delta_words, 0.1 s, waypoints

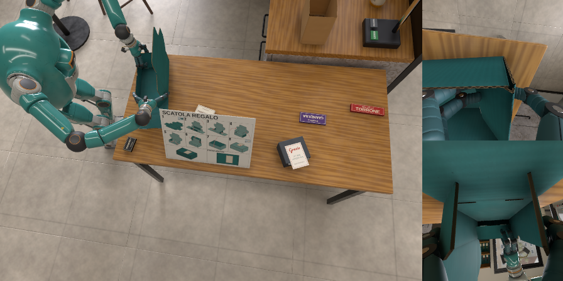R -432 1314 737, -3 53 85, -100 -1 -3, 126, tips 0 -90 135, 12 86 139, -12 91 135. L -476 1319 949, 22 97 -5, 9 3 100, 45, tips 0 34 131, 12 -32 131, -12 -24 130. Base. Camera 1364, -8 94 33, 100 8 0

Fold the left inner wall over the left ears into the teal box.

R near 1 tipaway 0 close 1t500501501i500498501m500500501 L down 4 away 4 tipaway 0 close 7t500496498i500504499m500502499 B500500500
